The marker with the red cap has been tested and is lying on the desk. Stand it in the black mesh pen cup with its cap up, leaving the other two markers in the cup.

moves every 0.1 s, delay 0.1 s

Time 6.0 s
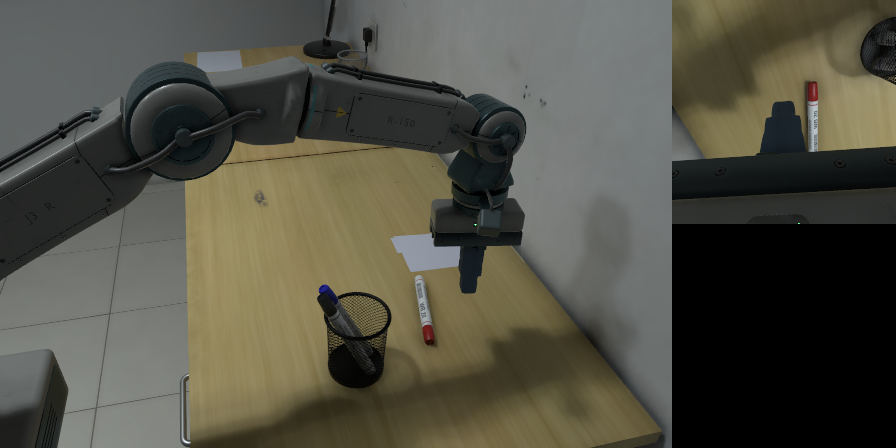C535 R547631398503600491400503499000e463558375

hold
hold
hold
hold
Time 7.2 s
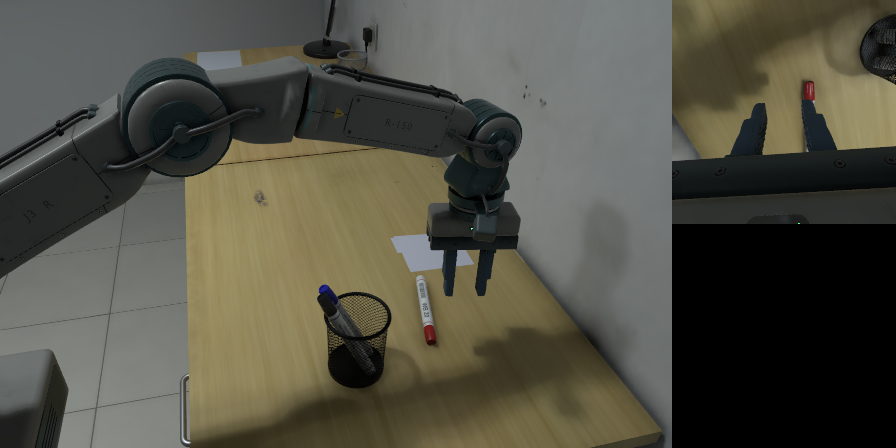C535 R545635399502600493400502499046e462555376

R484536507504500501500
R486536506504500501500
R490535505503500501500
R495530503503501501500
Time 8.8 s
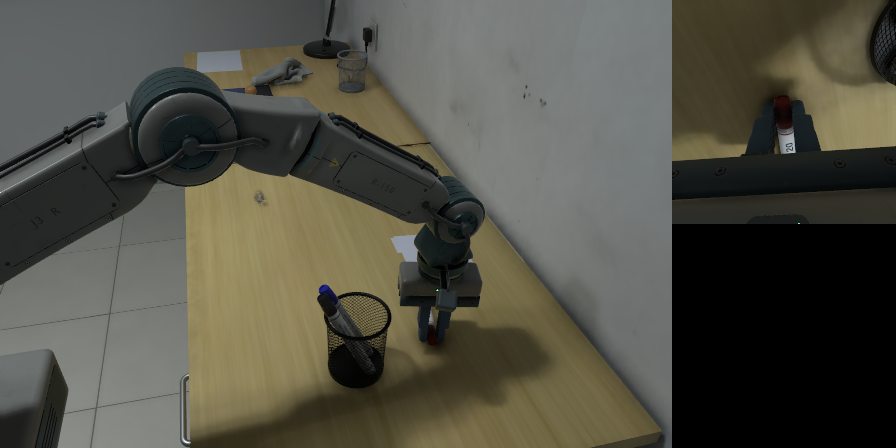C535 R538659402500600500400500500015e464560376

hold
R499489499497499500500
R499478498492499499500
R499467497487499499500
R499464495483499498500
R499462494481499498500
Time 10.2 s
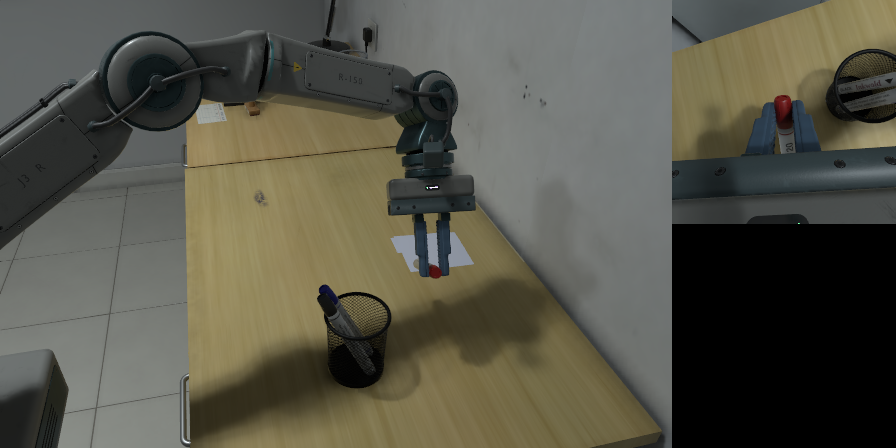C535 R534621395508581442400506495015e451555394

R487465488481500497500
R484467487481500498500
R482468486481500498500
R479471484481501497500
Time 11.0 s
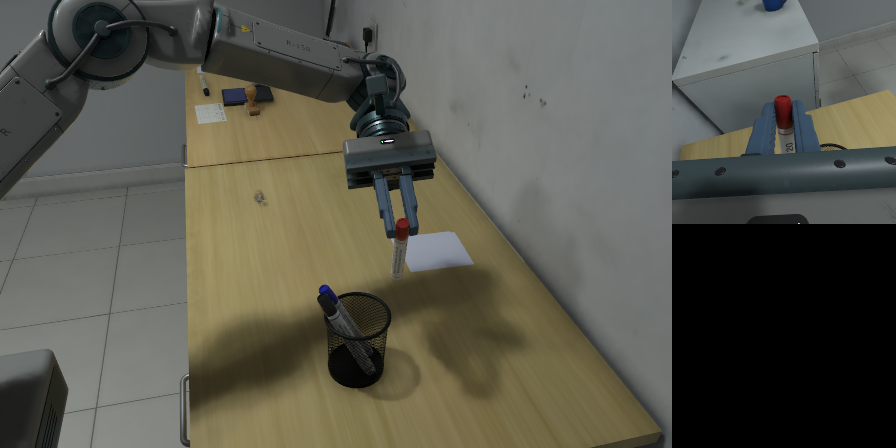C535 R518596382513536408401511490015e432545405

R478500488486501498500
R484505491490501499500
R490506495493500499500
R496503498496500499500
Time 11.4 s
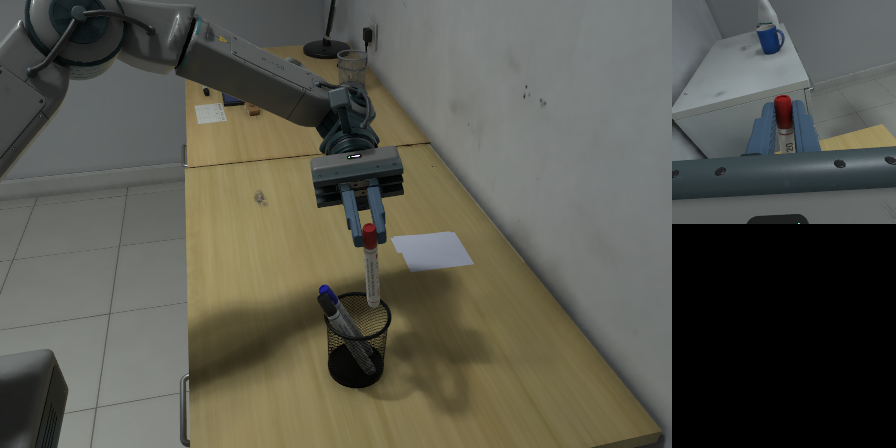C535 R511596377513520403401513489015e428546408

R499501499
hold
hold
hold
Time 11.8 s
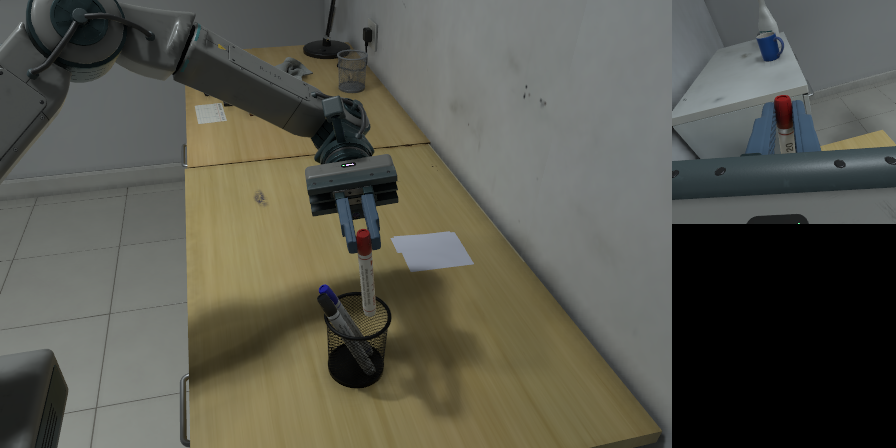C535 R510597376514516402402513489015e428547409

R501507502
R502516503
R504527504
R505535505
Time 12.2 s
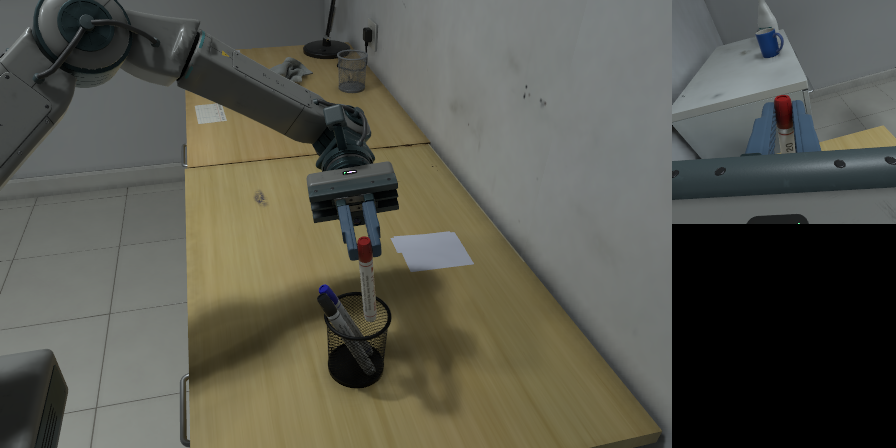C535 R511603378514516402402513489015e430550411

R504539506
R504539507
R504535506
R503530505
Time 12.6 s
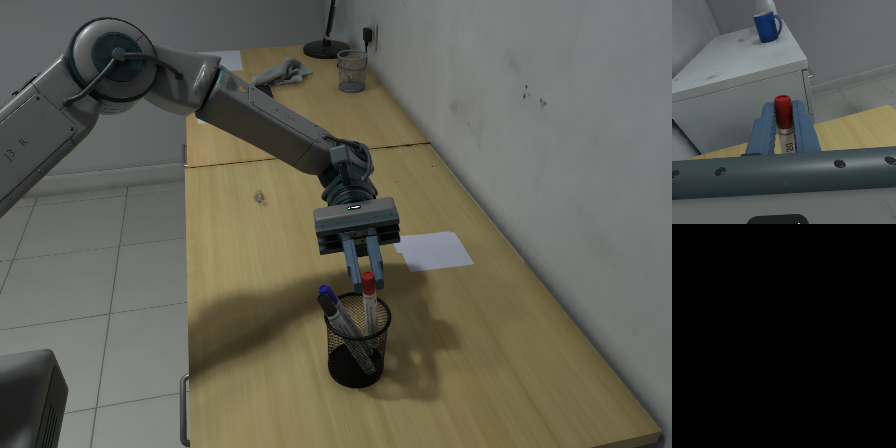C535 R512618380513516402402513489015e434561414

R502523504
R502516503
R501510501
R501506501
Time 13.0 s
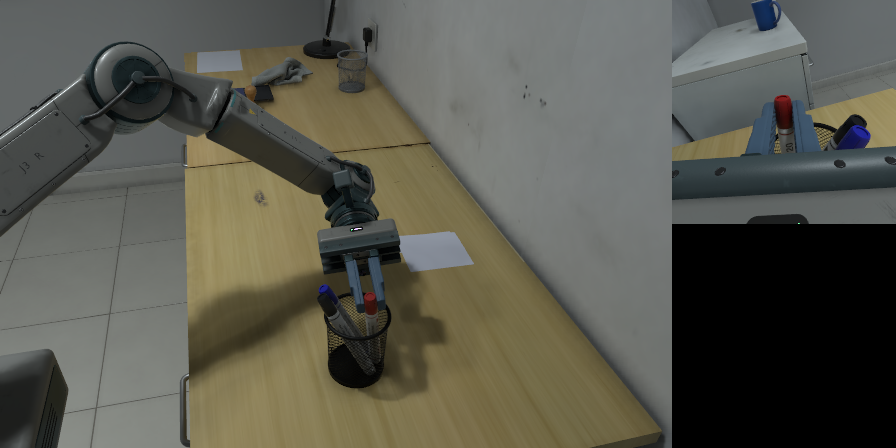C535 R513625381513516402402513489015e436566415

hold
hold
hold
R500500500500500500516
hold
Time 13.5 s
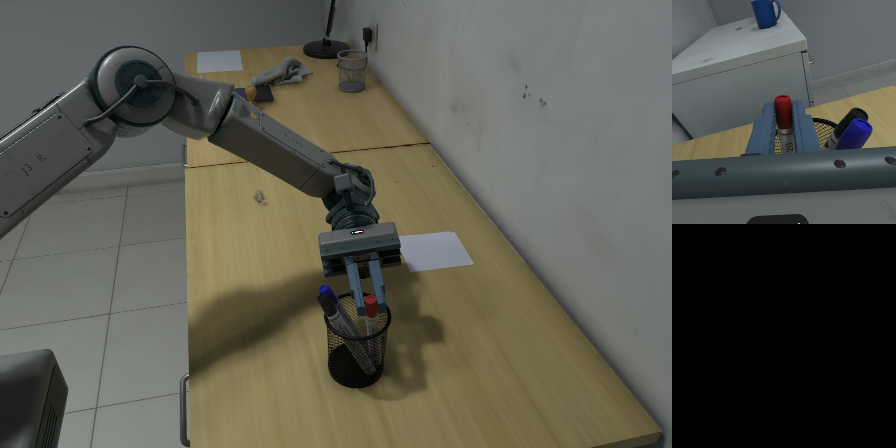C535 R513626382513516402402513489015e436567416

hold
hold
hold
R499498506
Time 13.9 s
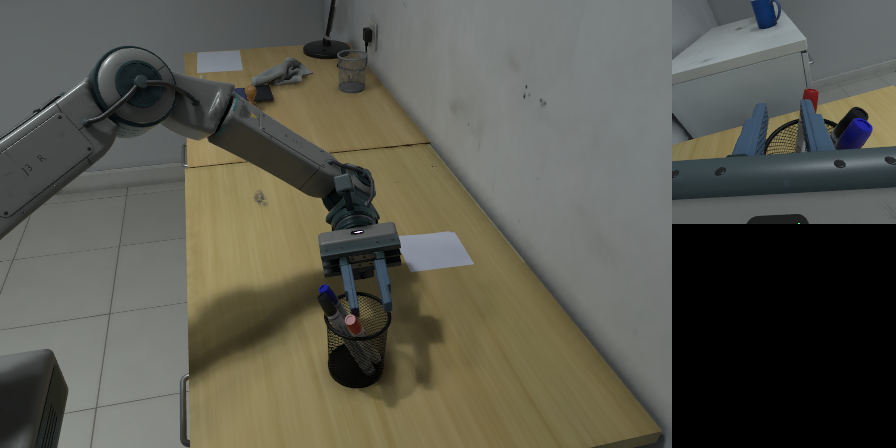C535 R513626382513516402402513489031e436567416

R498496513
R497492522
R496487527
R496481528
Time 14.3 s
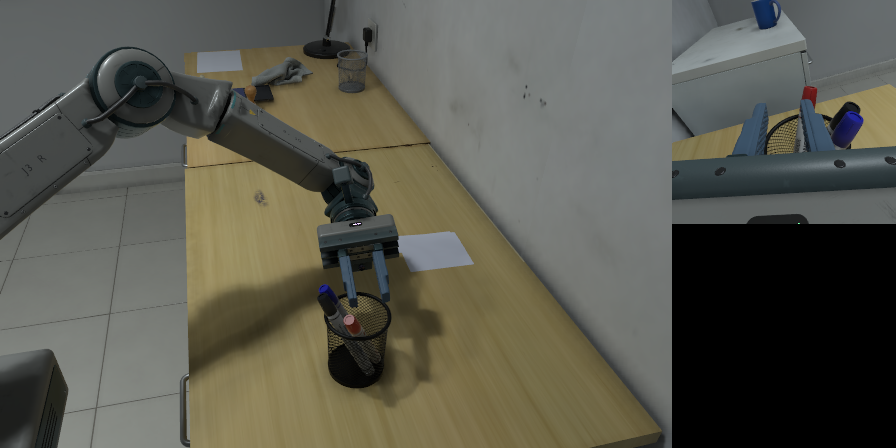C535 R513625386513516402402513489031e436568416

R497476525
R498471520
R498470516500500500540
R498474510500500500540
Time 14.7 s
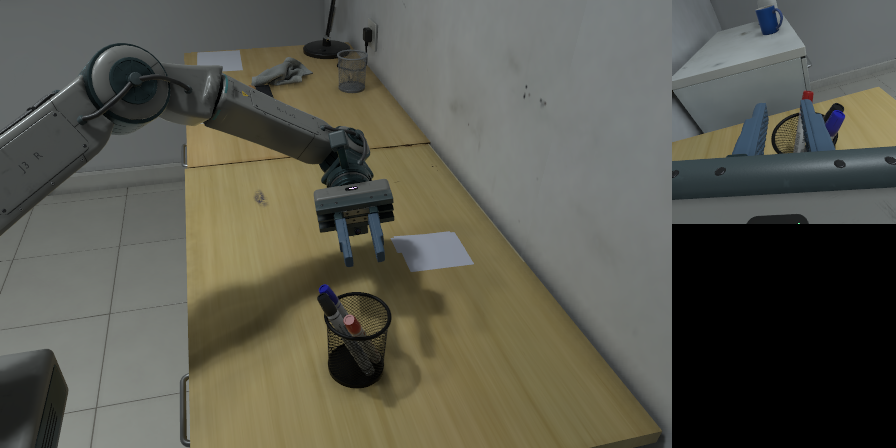C535 R511614397514516402402513489031e433565417

R499481506500500500540
R500489503500500500540
R500496501500500500538
hold
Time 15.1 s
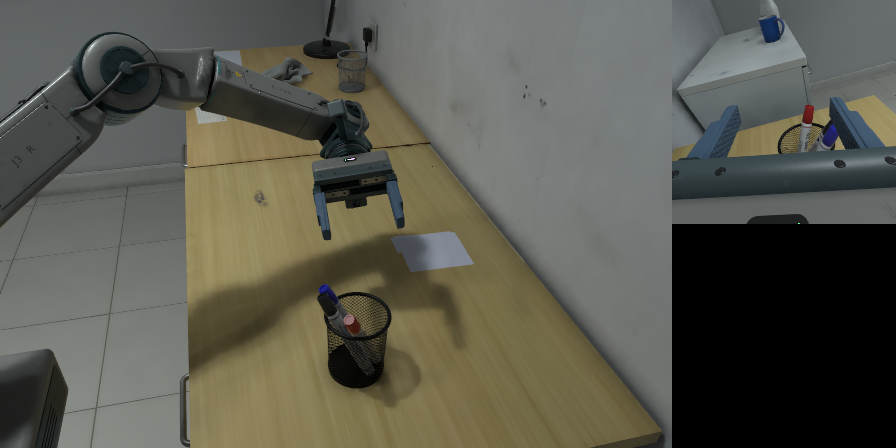C535 R511607400514517402402513489102e432563417

hold
hold
hold
hold
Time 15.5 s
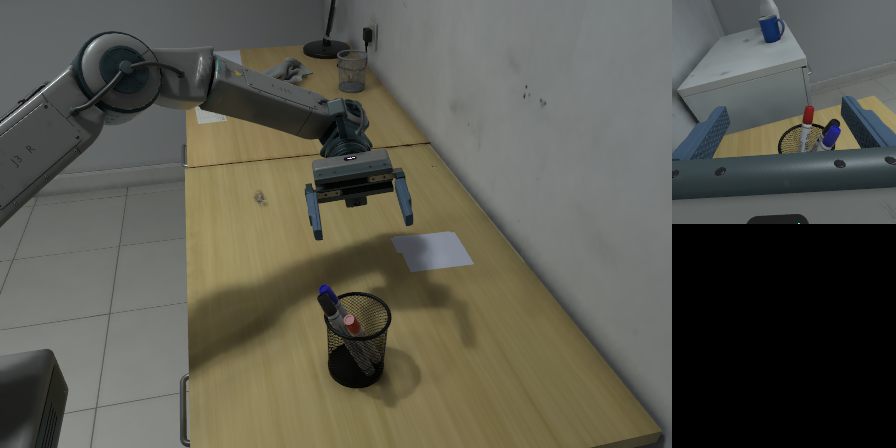C535 R511607400513517402402513489110e432563417

hold
hold
hold
hold
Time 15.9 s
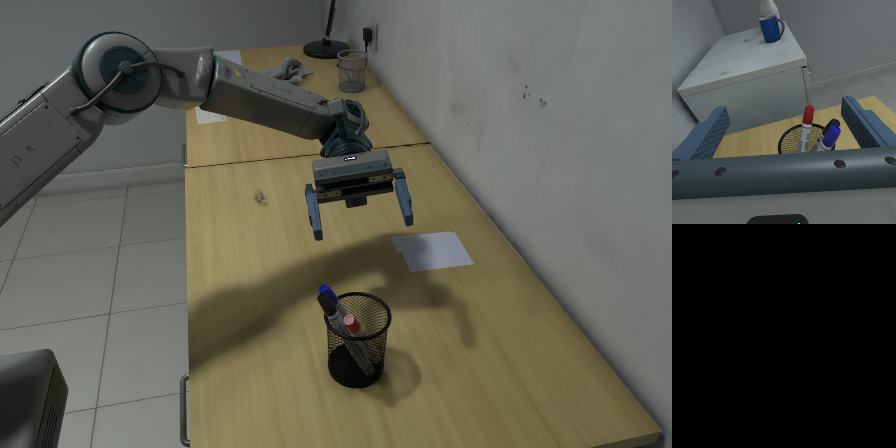C535 R511607400513516402402513489110e432563417

done
